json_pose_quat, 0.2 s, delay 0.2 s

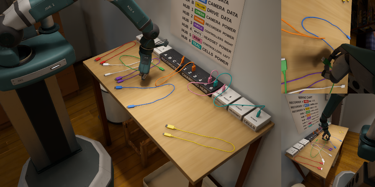R 139 508 39, -52 15 -84, 60 -64 -48, 5, tips 18 33 106, 18 61 108, 6 45 63. Base. Camera 1039 -73 897, -62 39 -68, 56 82 -5
{"arm": {"position": [0.139, 0.508, 0.039], "rotation": [0.177, -0.880, -0.384, 0.218], "gripper": 0.005, "thumb": [0.018, 0.033, 0.106], "index": [0.018, 0.061, 0.108], "middle": [0.006, 0.045, 0.063]}, "base": [0.000, 0.000, 0.000]}

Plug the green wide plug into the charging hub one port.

{"arm": {"position": [0.144, 0.508, 0.050], "rotation": [0.214, -0.803, -0.508, 0.227], "gripper": 0.000, "thumb": [0.018, 0.036, 0.104], "index": [0.019, 0.056, 0.106], "middle": [0.006, 0.044, 0.063]}}
